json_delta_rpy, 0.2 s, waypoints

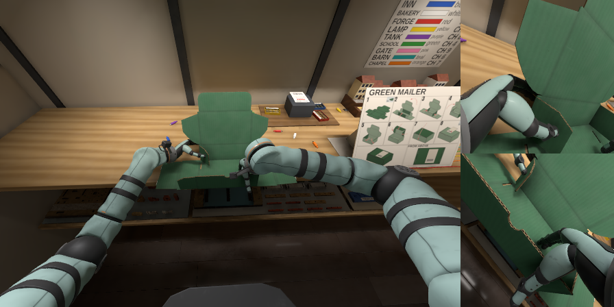R 479 -76 873, -17 -1 -99, 98 15 -17, 81, tips 12 -16 99, 18 88 105, 3 90 105. L 609 75 899, -5 -95 -30, -99 1 14, 58, tips 13 -3 104, 18 -74 106, 4 -74 105. Base. Head -3 39. Camera 144 -4 1363, 69 -4 -72, -5 -100 1

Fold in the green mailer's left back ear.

{"right": {"position": {"x": -1.7, "y": -0.6, "z": -9.4}, "rotation": {"roll": 0.1, "pitch": 2.5, "yaw": 0.1}, "grip": 0.96, "thumb": {"thumb_x": -1.0, "thumb_y": 2.1, "thumb_z": 0.8}, "index": {"index_x": 0.0, "index_y": 1.6, "index_z": -0.2}, "middle": {"middle_x": 2.0, "middle_y": -4.9, "middle_z": 1.1}}, "left": {"position": {"x": 5.4, "y": -12.0, "z": -4.8}, "rotation": {"roll": 0.1, "pitch": 0.0, "yaw": 0.1}, "grip": 0.61, "thumb": {"thumb_x": 0.0, "thumb_y": -2.0, "thumb_z": 0.0}, "index": {"index_x": 0.0, "index_y": 8.0, "index_z": -1.0}, "middle": {"middle_x": 0.0, "middle_y": 4.8, "middle_z": 0.0}}, "base": {"forward": 0.1, "left": 0.0, "turn_left": 0.0}}
